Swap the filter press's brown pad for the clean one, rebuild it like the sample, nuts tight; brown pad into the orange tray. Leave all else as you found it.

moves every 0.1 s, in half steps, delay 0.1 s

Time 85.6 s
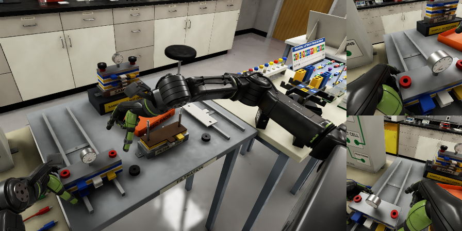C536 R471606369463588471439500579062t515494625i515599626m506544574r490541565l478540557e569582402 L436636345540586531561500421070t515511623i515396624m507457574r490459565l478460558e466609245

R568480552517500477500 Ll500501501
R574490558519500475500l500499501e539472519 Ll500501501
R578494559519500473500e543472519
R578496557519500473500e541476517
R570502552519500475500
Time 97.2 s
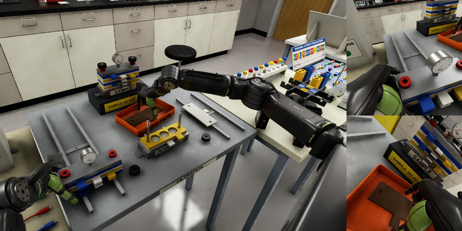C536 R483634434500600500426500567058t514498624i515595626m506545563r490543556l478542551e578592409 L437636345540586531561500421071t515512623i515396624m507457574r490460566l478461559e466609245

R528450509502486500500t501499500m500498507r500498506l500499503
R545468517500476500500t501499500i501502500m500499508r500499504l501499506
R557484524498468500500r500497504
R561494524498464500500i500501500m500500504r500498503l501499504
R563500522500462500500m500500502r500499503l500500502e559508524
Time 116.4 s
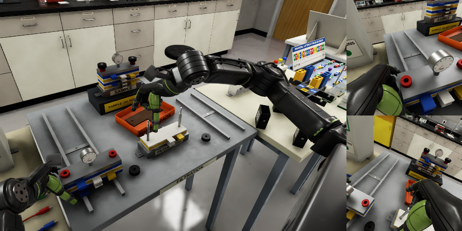C536 R485601379475595480439500579071t515489623i515605624m506543574r490540566l479539559e578577407 L436636345540586531561500421071t515512623i515396624m507457574r490460566l478461559e466609245

R440526454485500525500
R451548462489500518500
R463568469492500510500
R473576475
R483562483e484528489
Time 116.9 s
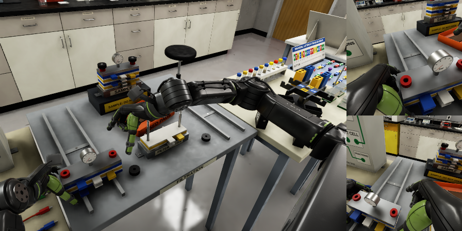C536 R469613368460586469439500579071t515489623i515605624m506543574r490540566l479539559e569588403 L436636345540586531561500421071t515512623i515396624m507457574r490460566l478461559e466609244

R492540490
R498516498
R502502500500500502500
hold
hold
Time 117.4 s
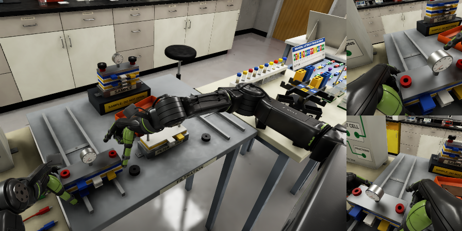C536 R467621366459586469439499579071t515489623i515605624m506543574r490540566l479539559e567593401 L436636345540586531561500421071t515512623i515396624m507457574r490460566l478461559e466609244

R502498500
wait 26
R504506500t500504501i500498501 Lt500496501i500503501
R502518500t500515501i500488501 L502496500t500485501i500511501
R502534500500502500500 L502494500
R502548498t500506500i500494500 L502494502502502502500t500494501i500507501
R502554498t500503500i500496500 L502494502t500499500i500503500
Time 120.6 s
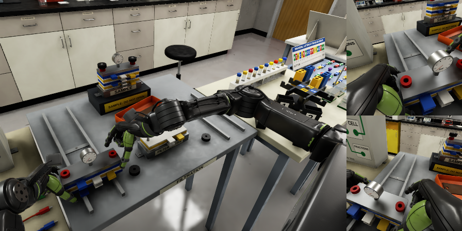C536 R467625366459586469439499579053t515500625i515595625m506543574r490540566l479539559e567596402 L436636345540586531561500421054t515500624i515405625m507457574r490460566l478461559e466609245

R502550498 L502496500500500500500t500499500i500504500
R504534500 L502500500i500503500
R504516500e498504498 L502504500t500498500
Ri500499500 L504504500
hold
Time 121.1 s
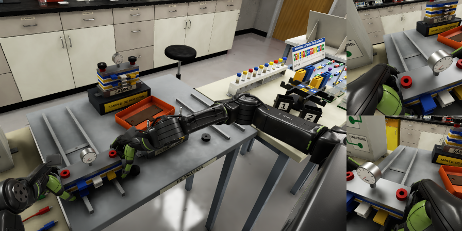C536 R467637366459586470439499579049t515503624i515591625m506543574r490540566l479539559e567602401 L436636345540586531561500421049t515497624i515409625m507457574r490460566l478461559e466609245

R502498502500500498500
hold
hold
R502496498500500502500t500505500i500494500 L502496500t500495500i500506500
Rt500511500i500487500 Lt500489500i500512500
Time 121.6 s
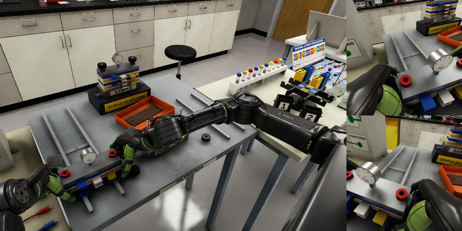C536 R467637366460586470439500580048t515503624i515590625m506543574r490540566l479539559e567601401 L436637345540586531561500421049t515497625i515409625m507457574r490460566l478461559e466609244

Rt500511500 Lt500489500i500512500
Rt500509500i500495500 Lt500491500i500505500
Rt500498500 Lt500501500
Rt500503500i501494500r500500499 Lt500497500i500505500m500500499r500500499l500500499
Rt500508499i501489499m500500497r500500497l500500498 Lt501492499i501511499m500500497r500500497l501500497
Rt501512499i502486499 Lt501488499i501513499
Rm500500497r500500497l501500497 Lm500500497r500500497
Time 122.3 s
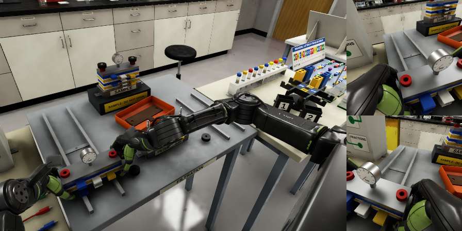C536 R467637366459586470439499580034t515512625i515579625m506543573r490540565l479539559e567602401 L436636345540586531561500421035t515489625i515421625m507457573r490460565l479461558e466609245

Rt501514498i501486498m500500497r500500497 Lt501485498i501514498m500500497r500500497l501499497
Rm500500497l501501498 Lm500500497
Ri501486498m500500497r500500497l500500498 Lm500500497r500500497
Rm500500497l500500498 L502496500t501486499m500500497r500500497l500500498
R504494500t500513499m500500497r500500497l500500498 L502494500
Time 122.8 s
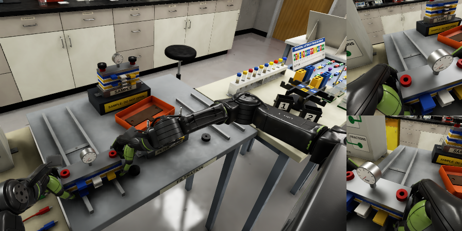C536 R467637366459586470439499580033t515513624i515579625m506543567r491540560l479539554e567602401 L436636345540586531561501421034t515488624i515422625m507457568r490460560l479460554e466609244

R504488500 L502488500m500500497r500499498l500500498
R504478500m500500497r500501498l500501498 L504478500
R504466502 L504464502
R506448504 L506446502m500499498r499499499l500499499
R508434506m500501499r499501499l500501499 L508434506
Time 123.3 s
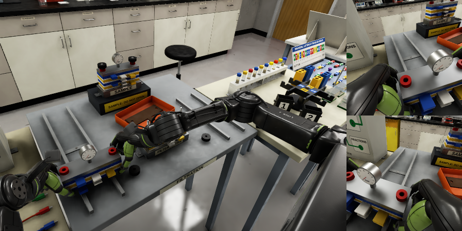C536 R467632366459586470439500580033t515513624i515579626m506543564r491541558l479540552e567600401 L436632345540586531561500421034t514488625i514422625m507457565r491459558l479460552e466608245

R510428506e500460504 L508426506
R510428506e500458500 L510426506m500499499r500499499l500499499e498484510
R508428506m500501500r500501499l500501499e500460498 L508428504e493470518
R510430506 L510432506498500500500
R512432510 L512430508
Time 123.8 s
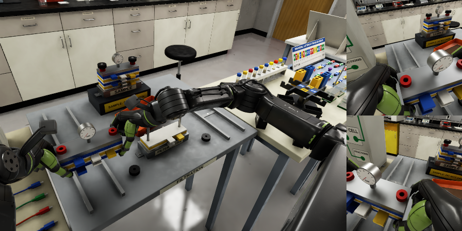C536 R468614367459586470439499580034t515513624i515579626m506545563r490542556l478542551e568590402 L438614347540586531561500421035t514488625i514422625m507455563r490458556l478458551e464602248

R516436513 L518436511
R529450523 L529450521
R541464533 L541462533
R555476544e551492534 L555476542
R564484550 L564486550
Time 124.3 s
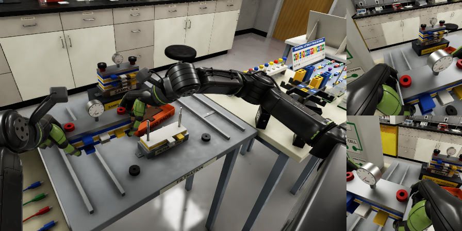C536 R477601375459586470439499580034t515513624i515579626m506545563r490542556l478542551e576583407 L447601354540587531561500421035t514488625i514422625m507455563r490458556l478458551e463595256

R568490554 L568488552
R568492554t502514499r500501500 L568490552
R568490554 L568490552
R568492552 L568490552
R568492554e575504524 L568490552e505484546
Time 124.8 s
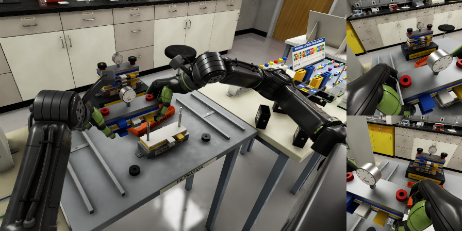C536 R493599388459586470439499580034t515513625i515578626m506545563r490543556l478542551e591586415 L463599367540587531561500421035t514488625i514422625m507455563r490458556l478458551e463594265

R568492554 L568492552
R566490552 L566492550
R562496548 L562494546
R551504540 L551502538
R541510531 L541512529
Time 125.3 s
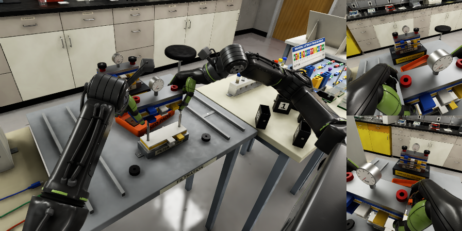C536 R512599403459586469439499579034t515513625i515578626m506545563r490543556l478542551e614589420 L482599383539587531561500421035t515488625i514422625m507455563r490458556l478458551e465591280

R529518521 L529520519
R520520513 L520522511
R512516508 L512516506
R508508504 L506508502
R504502500 L504502500
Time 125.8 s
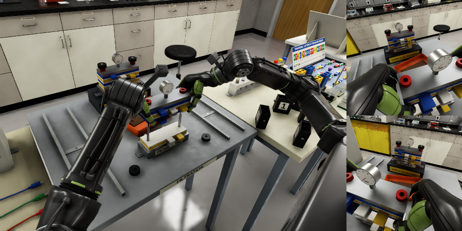C536 R517605408459586469439499579034t515513625i515578626m506545563r490543556l478542551e621592420 L487604387539587531561500421035t515488625i514422625m507455563r490458556l478458551e466594284

R502498498t503514498i501486498
hold
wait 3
R500494496 L500494494
hold
hold
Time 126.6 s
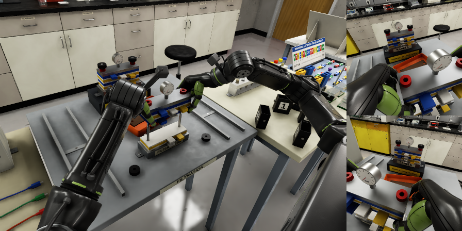C536 R517605407459586469439499579034t515513624i515578626m506545563r490543556l478542551e621592420 L487605387539587531561500421035t515488625i514422625m507455563r490458556l478458551e466594284

R500496498 L500496496
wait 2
R502498498 L500498498
R500502498 L502502498
R500506500 L502506498
R500506500 L502506496
